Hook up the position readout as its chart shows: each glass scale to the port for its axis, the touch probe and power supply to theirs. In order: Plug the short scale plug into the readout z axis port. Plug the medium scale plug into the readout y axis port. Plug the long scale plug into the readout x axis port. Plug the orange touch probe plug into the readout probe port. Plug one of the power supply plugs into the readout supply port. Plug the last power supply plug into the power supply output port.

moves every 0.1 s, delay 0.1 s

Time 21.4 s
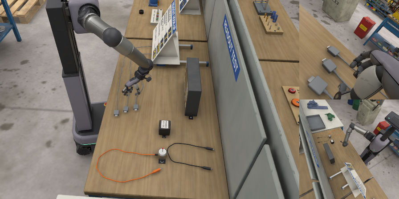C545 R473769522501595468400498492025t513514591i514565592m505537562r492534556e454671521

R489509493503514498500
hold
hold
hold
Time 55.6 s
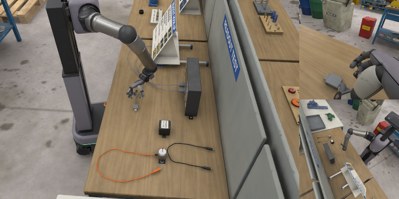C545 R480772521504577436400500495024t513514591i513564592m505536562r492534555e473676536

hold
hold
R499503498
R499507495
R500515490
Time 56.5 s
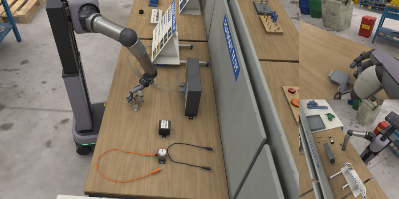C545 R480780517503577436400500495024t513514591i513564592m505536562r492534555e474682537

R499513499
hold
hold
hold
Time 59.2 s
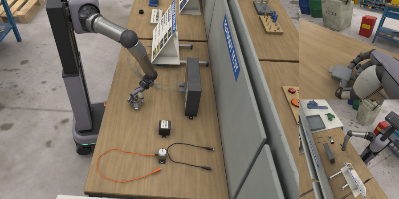C545 R481779517504577436400500495014t514521591i516556592m505537553r492535548e473681537

R519479521500485501500
R527485528500479501500
R532489533500476501500
R535491535500474501500
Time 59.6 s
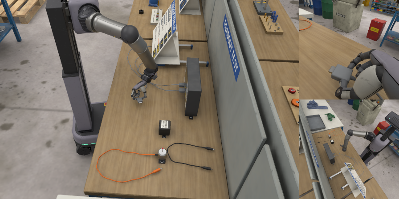C545 R488774524515577438403500476014t514521591i516556592m505537553r492536547e476676541

R536492536500474501500
R536493536500474501500
R536493536500473501500
R535493536500473500500
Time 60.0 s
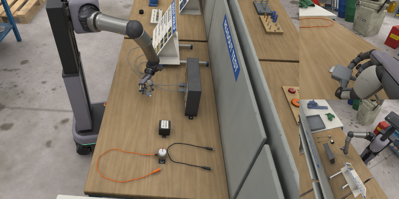C545 R500772535530577445413498450014t514521591i516556592m505537553r492536547e481675550

R536493536500473500500
R536492536500473500500
R536492536500473501500
R536492536500473501500
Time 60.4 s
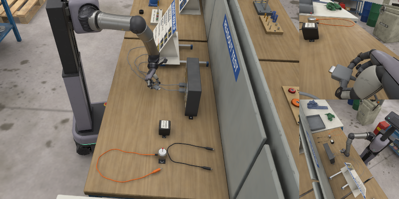C545 R512770546545578456431498427014t514521591i516556592m505537553r492536547e485673558

R536493535500473501500
R537493535500473500500
R537493534500473500500
R536495531500473501500
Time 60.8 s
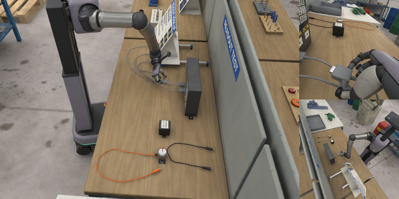C545 R524768557555578470455498411014t514521591i516556592m505537553r492536547e486672565

R536498526501473501500
R535504517500474501500
R534508509500475500500
R531510502500480500500
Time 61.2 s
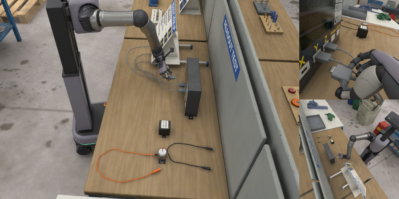C545 R536769564560579487482497402014t514521591i516556592m505537553r492536547e487672569

R527509499500485500500
R521506499
R514503500
R508501500
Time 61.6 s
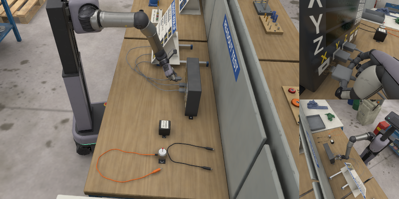C545 R543771563561579494494497400014t514521591i516556592m505537553r492536547e487674569

hold
hold
hold
hold
R500499501501502502500
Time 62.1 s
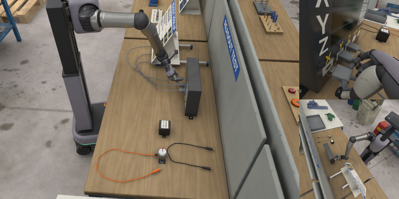C545 R544772563561579495495498400014t514521591i516556592m505537553r492536547e487675569

R500499501501505503500
R501499501501507505500
R501499501501507505500
R502499501501505504500
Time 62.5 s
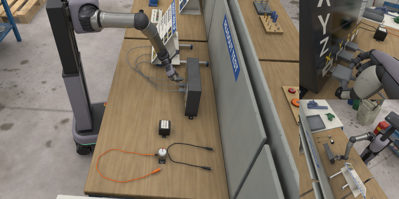C545 R545772563557582492489498401014t514521591i516556592m505537553r492536547e487676569

R502499501
R504499500500502501500
R505499500
R506499500501502500500
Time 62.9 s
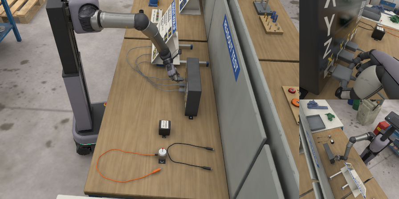C545 R546772563555583491486499401014t514521591i516556592m505537553r492536547e488677569

R506499501502503500500
R508498501503505499500
R509498501503505499500
R510499501503504499500
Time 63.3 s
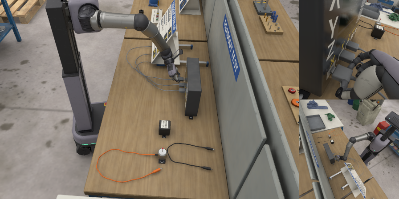C545 R547772563555583491483501402014t513521591i516556592m505537553r492536547e488677569

R511499500502503499500
R512499500
R513499500
hold
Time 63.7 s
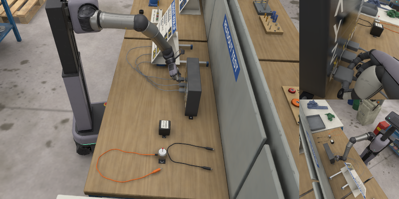C545 R548772563555583491479503402013t510521590i516557592m505537553r492536547e488678569

R510500500
hold
hold
hold
R504499501
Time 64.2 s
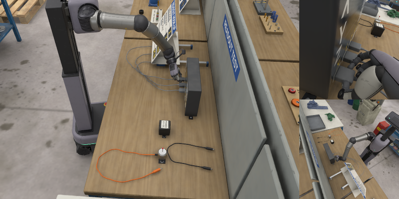C545 R550772563555583491479503402013t510521590i516557592m505537553r492536547e488679570

R502499501t508519492i503480489
R501499501
R498500501
R496500500498496500500
R494500500496493501500
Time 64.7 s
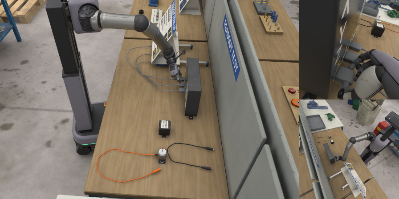C545 R550772563555583491480503402014t510521591i514557593m505537553r492536547e488679570

R495499500495493501500
hold
hold
hold
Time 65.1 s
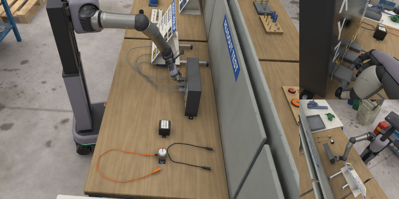C545 R549772563555583491486499401014t515520591i514556592m505537553r492536547e488678570

hold
hold
hold
hold
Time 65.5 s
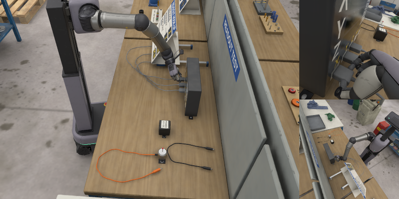C545 R549772563555583491487498401014t515520591i514555592m505537553r492536547e488678570

R501499500
R504499500
R506499499t501520490
R507499499
R507499499
hold
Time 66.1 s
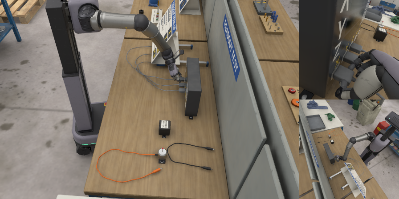C545 R549772563555583491486498401014t513520591i514556592m505537553r492536547e488679570

R503499500
R501499501t503515494i503484492
Rt501505498i501494498
Rt500499500i500501500
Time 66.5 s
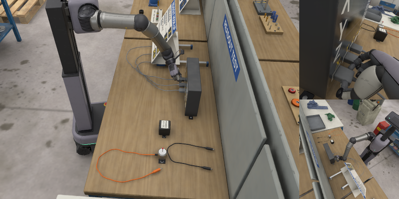C545 R549772563555583491486498401014t513521591i514556592m505537553r492536547e488678570

Rt500497500i500502500
Rt500496500i500503500
Rt500496500i500504500
R500500500t500498500
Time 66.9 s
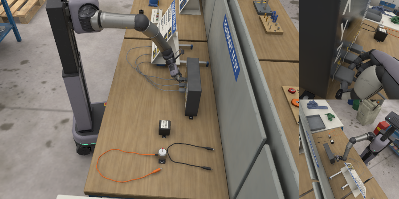C545 R550772563555583491486498401018t512518591i514558592m505537553r492536547e488678570

Ri499503500
Rt500501500i499503500
R497496500
R494491500i499504500
R486482500
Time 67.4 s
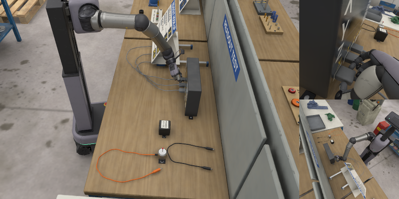C545 R550772563555583491486498401020t512517591i514560592m505537553r492536547e488678570

R477473501
R464467498500498500500t501500500i500500499m500499504r500499504
R453464491501497500500t501501499i500499499m500499510r500498509
R442467479501494500500t502504499i501496499m500499508r500498507
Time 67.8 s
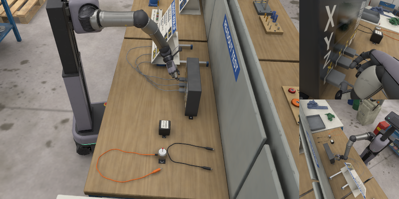C545 R544765563555583491487498401021t512517591i513563592m505537553r492536547e486670567

R435472468501491500500t501501500i500498500m500500506r500499505
R432477462501489500500t501502500i500498500m500501501
R434481462501488500500t500499500m500501501
R445486470501490500500
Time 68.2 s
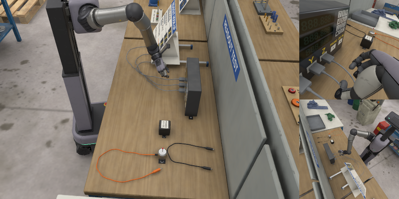C545 R524755553556583497497499400017t514519591i514560591m505536562r492534555e476653552

R459490479501492501500
R475494489i500501500
R488497495
hold
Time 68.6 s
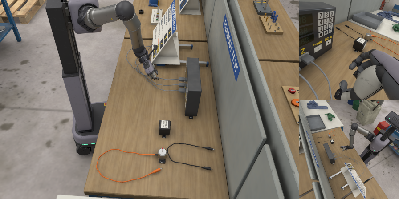C545 R511752546556583503505500400018t514518590i514560591m505537562r492534555e470649545

R499499500500500500500
hold
hold
hold
B499496501
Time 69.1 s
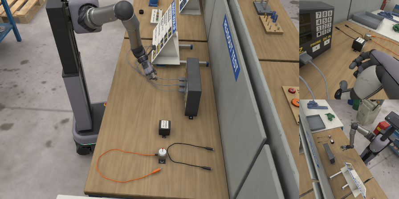C545 R510752546556583503505500400018t514518590i514561591m505537562r492534555e470649545

B498488503
B497478504
B495469506
B494461508
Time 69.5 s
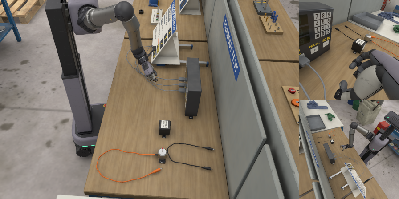C545 R511751542556583503506500400018t514518590i514561591m505537562r492534555e470649541

B493454510
B492447511
B490441512
B490435513
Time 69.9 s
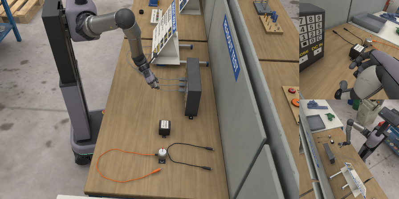C545 R514752522556583505510500400018t514518590i514561591m505537562r492534555e473649519

B490431514
B489429514
B489428515
B489427515
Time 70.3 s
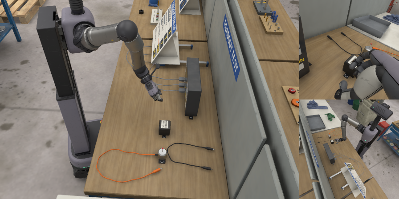C545 R518752497555583508514500401018t514518590i514561591m505537562r492534555e477649493

B489427515
B489429514
B490432514
B490436513
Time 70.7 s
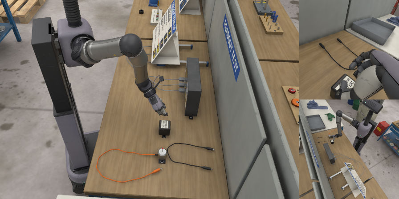C545 R523752472555583510518500402018t514518590i514561591m505537562r492534555e483649467

B491442512
B492448511
B493455509
B494463507
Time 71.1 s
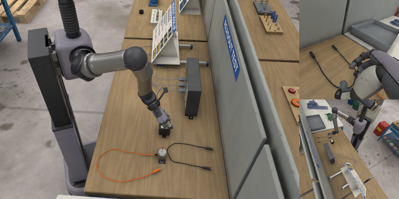C545 R527752454555583512521500402018t514518590i514561591m505537562r492534555e487648447

B496471506
B497480504
B498489502
hold
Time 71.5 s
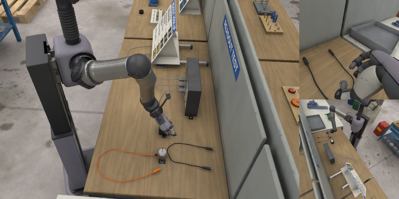C545 R530752447554583513522500402018t514518590i514561591m505537562r492534555e490648439

hold
hold
hold
hold
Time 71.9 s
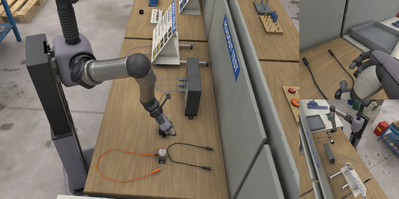C545 R529752447554583512522500402018t514518590i514561591m505537562r492534555e490649439

hold
hold
hold
R498499492500499500500t500501500i500499500
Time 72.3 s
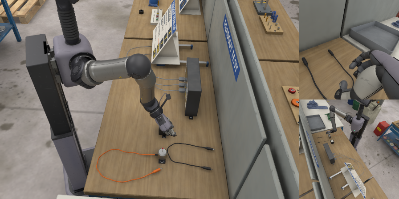C545 R529752447554583513522500402018t514518590i514561591m505537562r492534555e490649439

R497498480500498500500t501507498i501494498m500500499r500500499
R495497459500496499500t500502500i500498500m500499500r500500501
R492496441500494499500t501507498i501493498m500500498r500500499
R489495426500493499500t500499501i500500501m500500501r500500501
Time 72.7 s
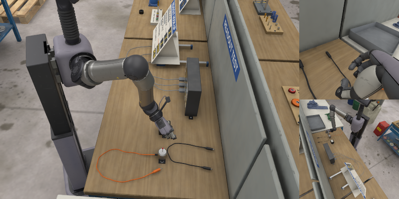C545 R529751437555583514525500403012t514522590i514557591m505537562r492534555e485647433

R485497421500492499500t500502499i500496499m500500499r500500499
R477506429500492499500t500497501i500502501m500500501r500500501
R466517443500491499500i500502501
R453532464500491499500m500500501
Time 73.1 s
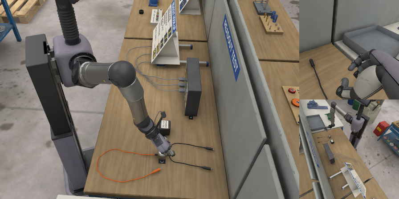C545 R523752415554582520534500406012t514522590i515557591m505537562r492533555e475646421

R445543481500491499500
R447549493500492499500
R456549499500492499500
R471540500500494499500
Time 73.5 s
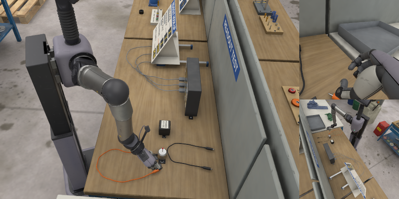C545 R507766410553581525542500409014t514521590i514558592m505537562r492534556e470659410

R484529501500495499500
R493516501
hold
hold
